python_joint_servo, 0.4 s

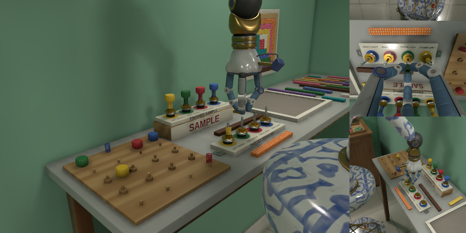R joints -3 20 -14 121 7 39 -87, 433 -62 92, -1 -1 -100, 32 95 -1, 10, tips 0 -13 147, 11 6 146, -11 6 147. Torso joints 529. Base. Camera -80 468 314, 80 -51 -32, -54 -84 -4
arm.servo_j([-0.050, 0.355, -0.242, 2.121, 0.120, 0.683, -1.511])
arm.gripper.move(0.010)
arm.move_thumb(0.000, -0.013, 0.147)
arm.move_index(0.011, 0.006, 0.146)
arm.move_middle(-0.011, 0.006, 0.147)
torso.move(0.529)
base.move(0.000, 0.000, 0.000)

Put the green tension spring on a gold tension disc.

arm.servo_j([-0.047, 0.367, -0.238, 2.124, 0.125, 0.668, -1.515])
arm.gripper.move(0.000)
arm.move_thumb(0.000, -0.009, 0.144)
arm.move_index(0.006, 0.003, 0.144)
arm.move_middle(-0.007, 0.002, 0.145)
